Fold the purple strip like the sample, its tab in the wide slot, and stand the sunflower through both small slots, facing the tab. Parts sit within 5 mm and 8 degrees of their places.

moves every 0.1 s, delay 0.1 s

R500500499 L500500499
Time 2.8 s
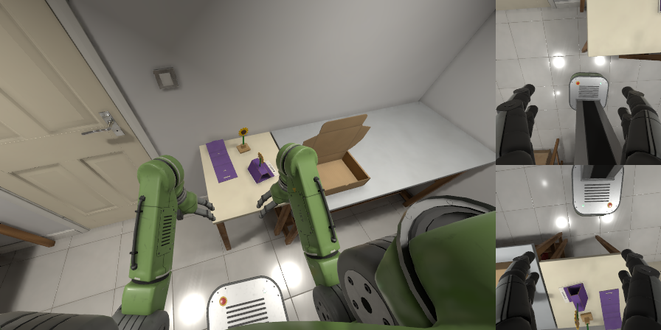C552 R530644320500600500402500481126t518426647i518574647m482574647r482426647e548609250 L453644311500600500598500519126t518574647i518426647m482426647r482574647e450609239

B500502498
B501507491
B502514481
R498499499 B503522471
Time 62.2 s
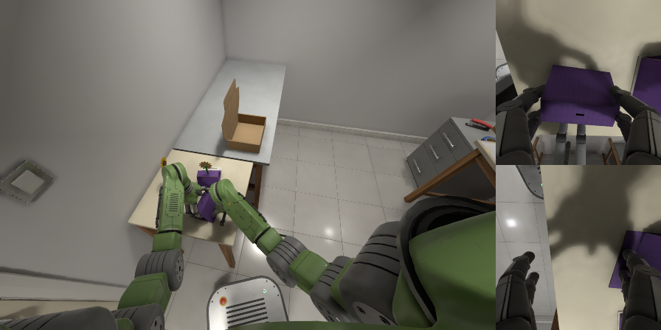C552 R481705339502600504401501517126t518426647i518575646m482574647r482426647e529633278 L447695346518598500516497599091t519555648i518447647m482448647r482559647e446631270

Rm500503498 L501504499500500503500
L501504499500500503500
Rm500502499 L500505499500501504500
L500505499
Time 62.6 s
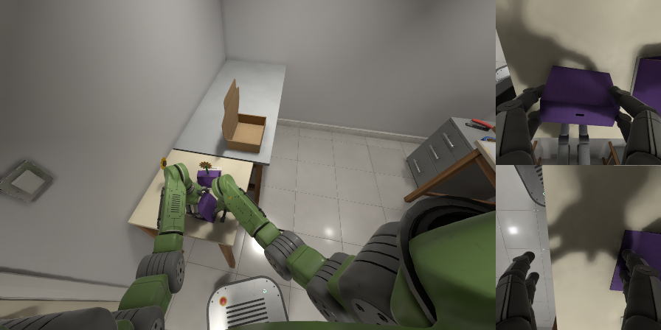C552 R481705339501600500402501517126t518426647i518574647m482575646r482426647e528633280 L447695346514599501516496599091t518554648i518447647m482448647r482558647e447631269

L500505499499501502500
Ri500485504m500501500
hold
hold
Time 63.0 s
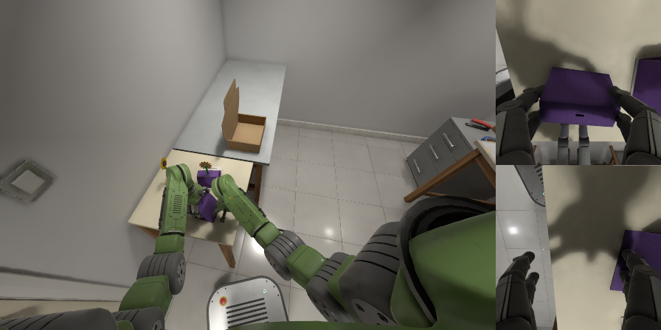C552 R481705339501600500402501517126t518426647i518574646m482575646r482426647e528633280 L447695347511599502517496599091t518554648i518447647m482448647r482558647e447632269

L500505498499501501500
L500506498499501503500
L500507498499501505500
Ri500485505m500500499 L499507498500501505500
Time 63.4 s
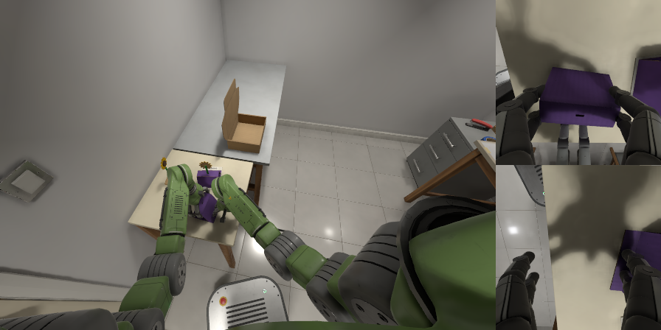C552 R481705339501600500402501517126t518426647i518574646m482575646r482426647e528633280 L447696347509600502517496599091t518554648i518447647m482449647r482557646e447632269

R503506498m500499500 L499507498
Lr500471501
L498505498
Rm500499501 L498502497498501499500t501485500i500525499m500521500r500472501
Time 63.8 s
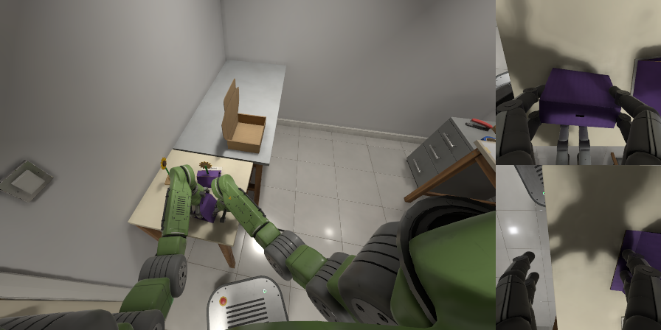C552 R481705339501600500402502517126t518426647i518574646m482575646r482426647e528633280 L447696347506600503517496599091t518554648i518447647m482450647r482557646e448632268

L498501497498501498500t500493501i500512501m500510501r500486502
Rm500498501 Lt500499500i500499500m500499500r500499500
L499501498t500501500r500499500
Ri500485505 Lt500501500i500498500m500498500r500499501
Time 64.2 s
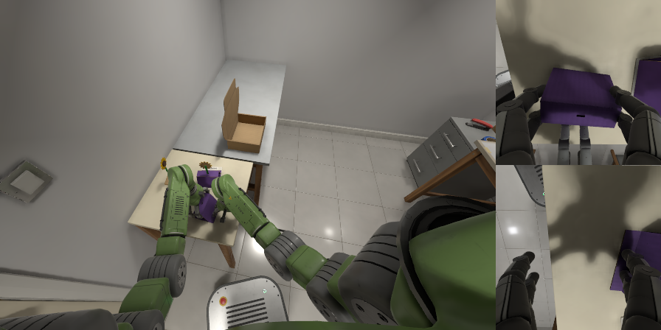C552 R481705339501600499401501517126t518426647i518574646m482575646r482426647e528633279 L447696346508600502517496599093t518556648i518447648m482449647r482561646e447632267

Lt500502500i500498500m500498500r500499501
Li500498500m500498500
Lt499502500r500497501
L500500499i500501500r500496501
Ri500486505 Li500501500
Rm500498501 Lr500495501
Lr500494502
hold
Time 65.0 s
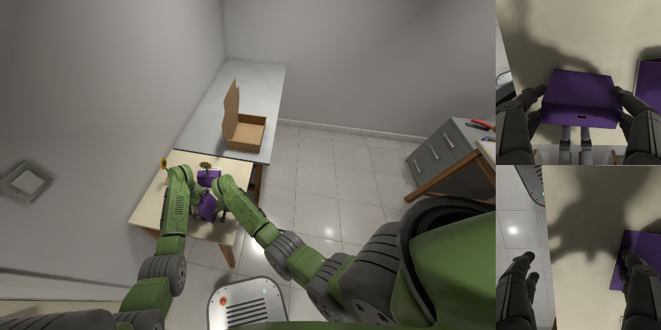C552 R481705339501600499401501517126t518426647i518573647m482574647r482426647e528633279 L447696345508600502517497598097t518558648i518445648m482447647r482563646e448632268

Lt500502500i500499500m500498500
Ri500487504 Lt500509499i500492500m500490500r500500502
Lt500514499i500487500m500485500r500506502
Lt500514497i500489499r500507501
Lt500506498i500494499r500506500
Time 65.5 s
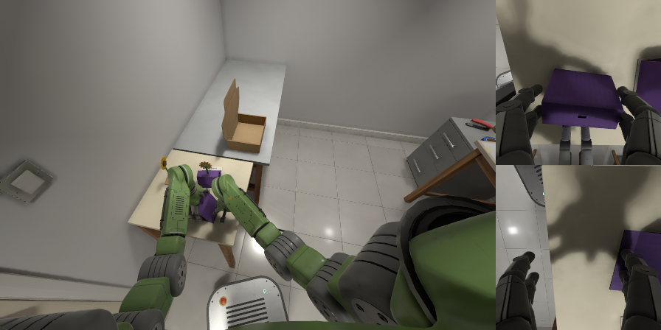C552 R481705339501600499401501517126t518426647i518573647m482574647r482426647e528633279 L447696345508600501517497598122t518571647i518434647m482433647r482570648e448632268

Lt500499500
Lt500496501
Ri500488504 L501494502499502500500r500499500
Ri500488503 L503486505497505499500r500501500
L503478506497507499500t500495500i500504500m500504500r500495499
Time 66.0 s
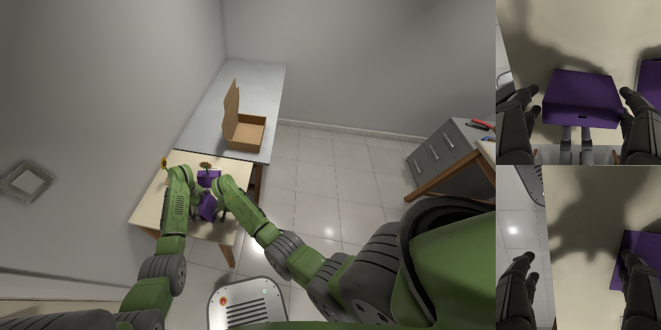C552 R481705339501600499402501517126t518426647i518573647m482574647r482426647e528633280 L447695346508600500519498598122t518569647i518432647m482431647r482572647e448631270

L503476503498508498500r500490499
L502481500499506498500i500504500m500504500
Ri500488504m500498501 L501490499t500498500m500503500r500497500
Lt500499501i500505501m500505501r500498501
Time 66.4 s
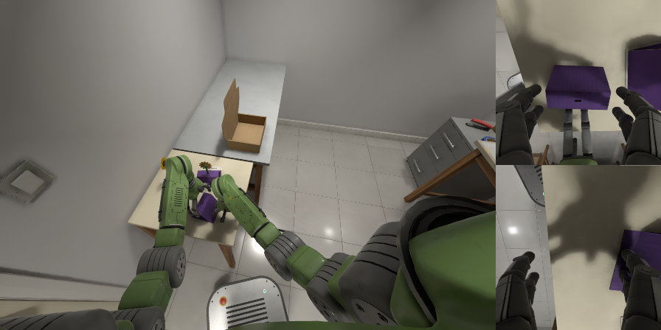C552 R481705339501600500401501517126t518426647i518573646m482574647r482426647e528633279 L448687347510599497528500596113t518565647i518436647m482435647r482563647e447628272

Lt500491502i500516502m500515502r500486503
Lt500497499i500504499m500503499r500495499
Ri500488504 L500500500t500494499i500505499m500505499r500493499
Lt500493498m500506498r500494498
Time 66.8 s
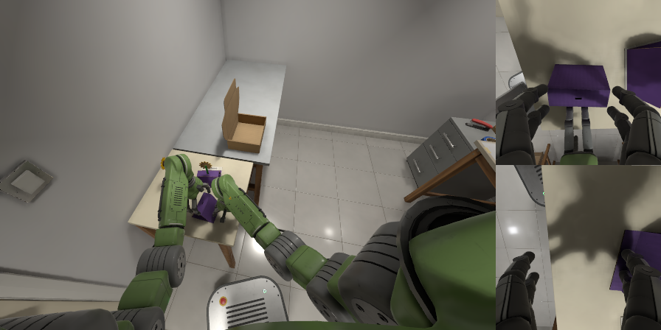C552 R481705339501600500402501517126t518426647i518574646m482574647r482426647e528633279 L448686347510599497528500596096t518559648i518447648m482445648r482555648e447628272

Ri500489504 Lt500491499i500503499m500503499r500497499
Lt500498500i500504500m500504500r500496500
Lt500499501i500504500
Lt500498500
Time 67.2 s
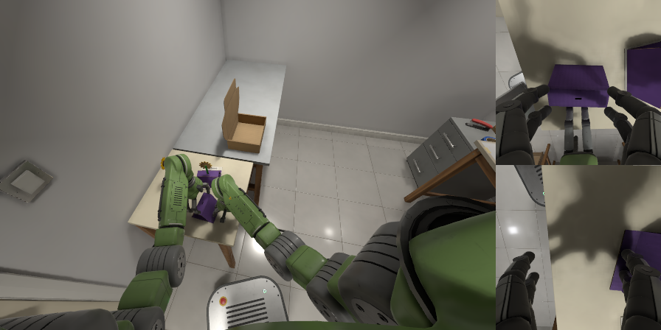C552 R481705339501600500401501517126t518426647i518574647m482575646r482426647e528633279 L448686347510599497528500596087t518552647i518449647m482450647r482550647e447628272

Lt500499500i500502500m500503500r500497500
Lt500492500i500513499m500514499r500486499
Rm500497501 Lt500499500i500501500m500500499r500501500
L500503500i500497500m500496500r500504500
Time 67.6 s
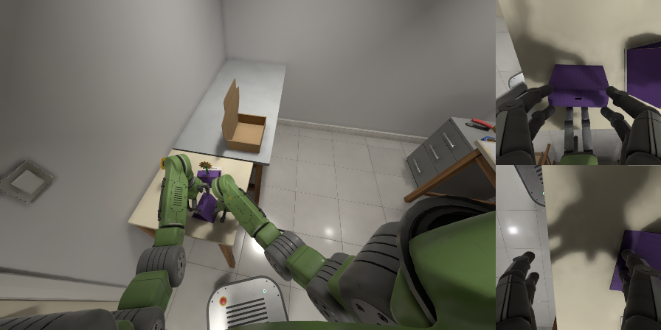C552 R481705339501600500401501517126t518426647i518574647m482575646r482426647e528633279 L448686347510599497528500596074t518547647i518457646m482457646r482542646e447628272

L500507500
Ri500489504 L500509499m500497500
L500509500i500499500
Rm500497502 L500507500
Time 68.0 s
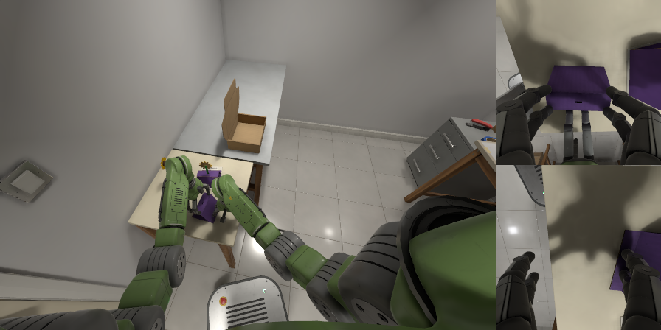C552 R481705339501600500401501517126t518426647i518574647m482574646r482426647e528633279 L448689347511599497528500596082t518549647i518451647m482450646r482548646e447629272

hold
L499502499
L499495499r500503500
Rm500496501 L499492499m500501501
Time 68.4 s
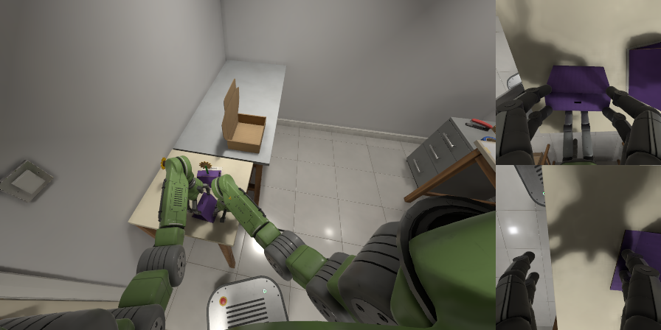C552 R481705339501600500402501517126t518426647i518574647m482575647r482426647e528633280 L447689347511599497528500596082t518549646i518451647m482451646r482548646e447629273

Rm500496501 Lr500501500
hold
L501499499
Lt500499500r500499500
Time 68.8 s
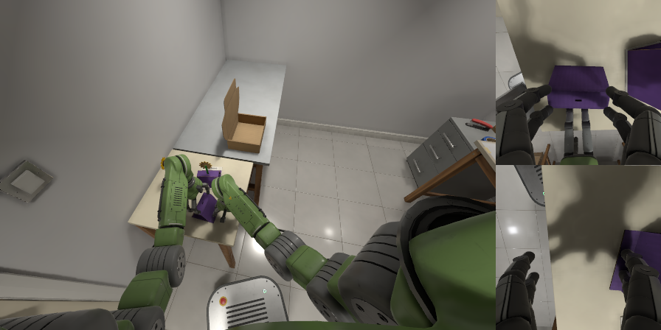C552 R481705339501600500401501517126t518426647i518573647m482574647r482426647e528633279 L447687347510599497528500596082t518549646i518451647m482451647r482550646e447628272

R503501498i500490503 L499492501500496501500t500494500i500506500m500506500r500493500
R503492498 L496479502501489501500t500488500i500512500m500511500r500488500
R505487497500496497500 L491467505501482501500i500512500m500511500r500488500
R508486496500489498500i500497501m500500499 L486459507501477501500t500492500i500512500m500512500r500488500
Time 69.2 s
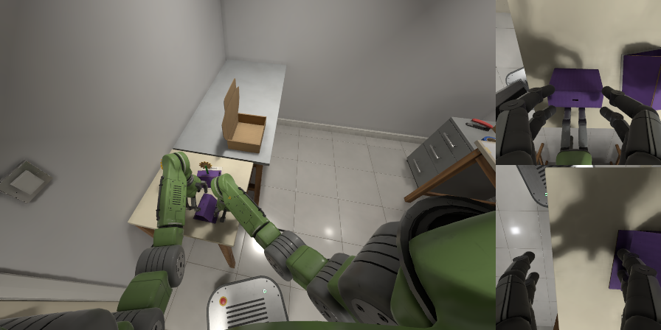C552 R482703338503600499402503517124t518426647i518566649m482572648r482426647e528632279 L446681347510600499519500598066t518540647i518459647m482458647r482542646e447627271

R509485496500482500500i500507498m500502499 L481456511502475501500t500490500i500511500m500512500r500488500
R508483496499477501500i500509497m500503499 L478458514502474501500t500498500i500504499m500504499r500497500
R506481497500474502500 L474463517502473501500t500493499i500510498m500509498r500491499
R502480498500473502500 L471467520502473500500t500496500i500503500m500503500r500497500
